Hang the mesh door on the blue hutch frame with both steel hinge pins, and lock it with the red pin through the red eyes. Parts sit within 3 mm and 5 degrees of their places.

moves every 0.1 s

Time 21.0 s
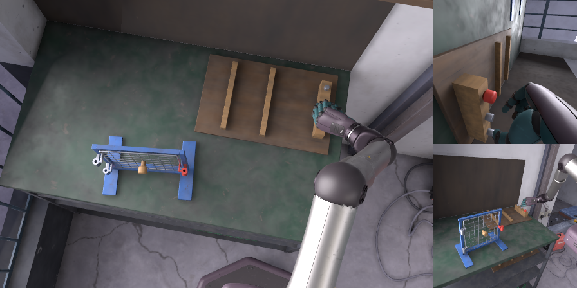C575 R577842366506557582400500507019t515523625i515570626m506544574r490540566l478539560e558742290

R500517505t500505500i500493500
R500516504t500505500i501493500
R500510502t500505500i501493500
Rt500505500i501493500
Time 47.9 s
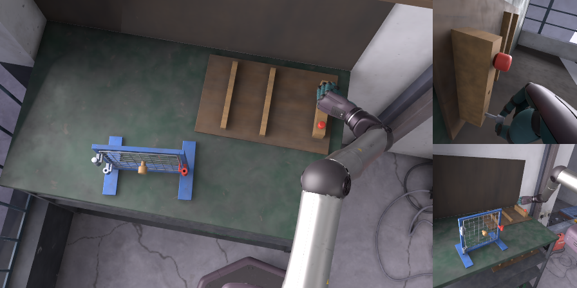C575 R579842383506542591400500507002t515534624i516557626m506544568r491540561l479540555e554757295

R485442482m500500497r499500497l500500498
R476445473
R467452465e465444485
R459461458m500500497r500501498l500501499e462448483
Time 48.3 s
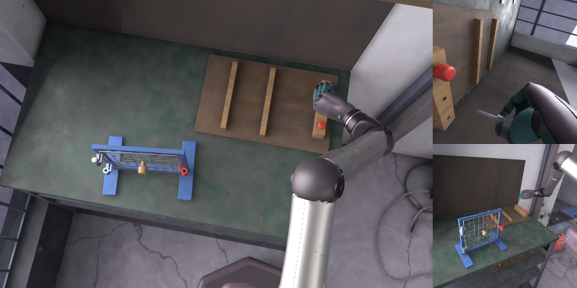C575 R572823374506542591400500507002t515534624i516557626m506544566r490540558l479540553e546739292

R452470454500501500500
R448478452
R446484451t502512496m500501499r500502499l500501499
R444488450
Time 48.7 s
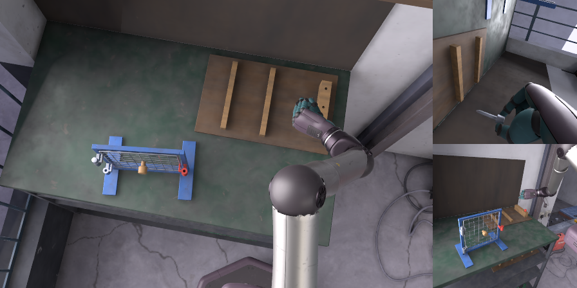C575 R555816360507541591400500508002t515534624i516558626m506545563r490542556l478541551e534724285

R444491450
R443493450499499500500
R444495450499498500500e471475475
R443495450499497500500e471478474
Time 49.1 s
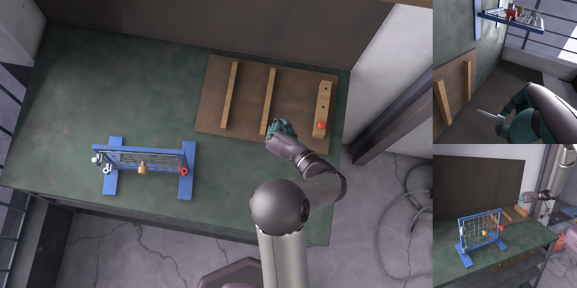C575 R537814344507542590400500507003t515534624i516558626m506545563r490543556l478542551e525714277

R443496451500496500500
R443497452500496500500
R443497452500495500500
R442498453500495500500
